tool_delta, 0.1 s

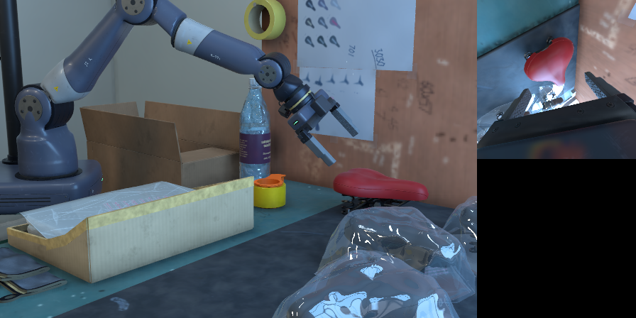R 225 243 1304, 68 73 -11, 55 -41 73, 110. Camera 1186, 0 21 98, 100 1 0

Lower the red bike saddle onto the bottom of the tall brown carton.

R486497517497497500482
